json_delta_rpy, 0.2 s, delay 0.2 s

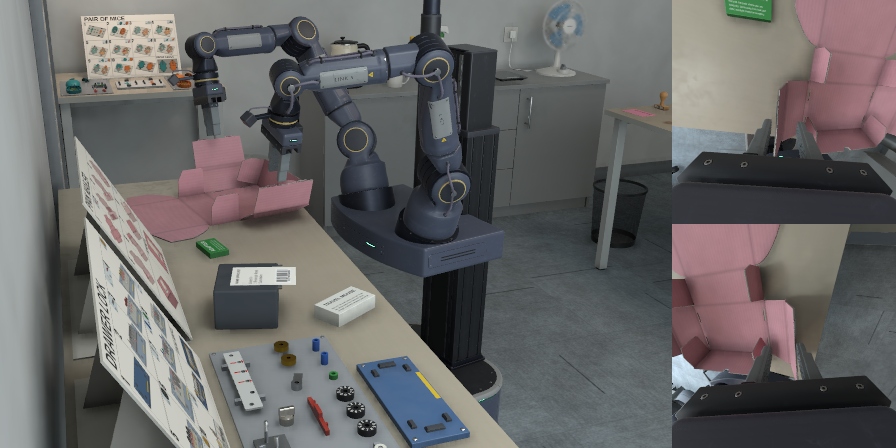R 465 -281 144, -1 25 -97, -1 -97 -25, 35. L 477 126 143, 0 -25 -97, -1 -97 25, 35. Base. Camera 1228 1650 659, -48 -80 -35, -86 51 1

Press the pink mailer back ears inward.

{"right": {"position": {"x": 12.2, "y": 18.9, "z": -3.5}, "rotation": {"roll": -3.2, "pitch": 0.8, "yaw": 0.5}}, "left": {"position": {"x": 18.4, "y": -22.3, "z": -11.1}, "rotation": {"roll": 3.1, "pitch": 0.2, "yaw": 0.0}}}
